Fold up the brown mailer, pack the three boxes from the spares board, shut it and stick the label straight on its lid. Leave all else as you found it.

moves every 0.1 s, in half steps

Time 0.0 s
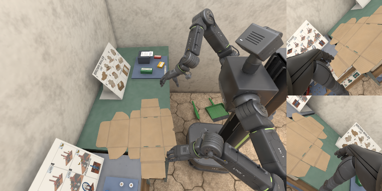C548 R529655403500600500401500515081t513490603i518589604m503590605r489590602l476588586e582589467 L529673305500600501599500486081t513510603i518411604m503410605r489410602l476412586e613654265

R503498503 L501498502
R503494503 L501492502
R501480502e499482498 L501478502e498482501
R501460502e499464498 L504460502e500462500
R503442500e499448498 L504442502e500446500
R504436502e500442500 L504436502e500440500
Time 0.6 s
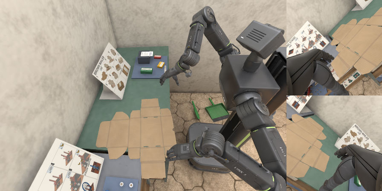C548 R529650403500600500401500515081t513490603i518589604m503590605r489590602l476588586e582585467 L529668305500600501599500486081t513510603i518411604m503410605r489410602l476412586e613650265

R504442502e499442498 L503440503e500442500
R503456503e497452497 L501456502e500452500
hold
hold
hold
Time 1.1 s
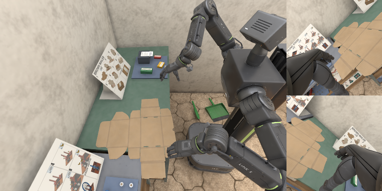C548 R529643403500600500401500515081t513490603i518589604m503590605r489590602l476588586e582577467 L529660305500600501599500486081t513510603i518411604m503410605r489410602l476412586e613642265

hold
hold
B499503500
B497511501
L503498500 B493524503
B489536505
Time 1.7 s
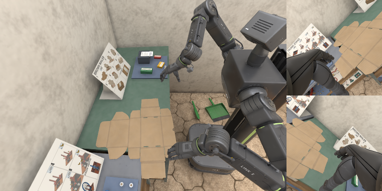C548 R529643399500600499401500514081t513490603i518589604m503590605r489590602l476588586e583577462 L530660301500600500599500486081t513510603i518411604m503410605r489410602l476412586e614642260

R504498489 B485546506
B483554507
B482558507
B482559507
B482556507
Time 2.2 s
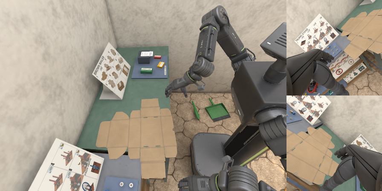C548 R534642367500600500401500512081t513490603i518589604m503590605r489590602l476588586e585577433 L537660269500600501599500488081t513510603i518411604m503410605r489410602l476412586e622642232

B484551506
B487543505
B490533504
B494520503
hold
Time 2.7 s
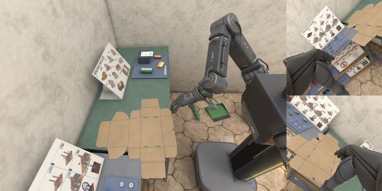C548 R537642345500600500401500510081t513490603i518589604m503590605r489590602l476588586e588577412 L542660247500600501599500490081t513510603i518411604m503410605r489410602l476412586e627641211

hold
hold
hold
hold
hold
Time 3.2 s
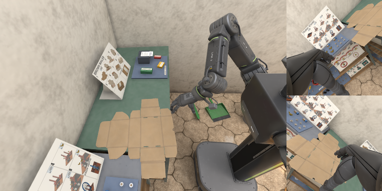C548 R537643345500600500401500510081t513490603i518589604m503590605r489590602l476588586e588577411 L542660247500600501599500490081t513510603i518411604m503410605r489410602l476412586e628642211

hold
hold
hold
hold
hold
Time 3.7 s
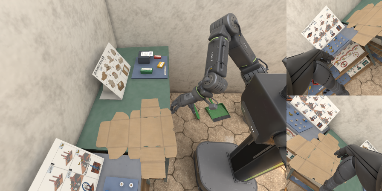C548 R537643345500600500401500510081t513490603i518589604m503590605r489590602l476588586e588577411 L542660247500600501599500490081t513510603i518411604m503410605r489410602l476412586e628642211

hold
L501500502
L499502498503498500500
L496508493506494501500e501512502
L494514487510490499500e500520503
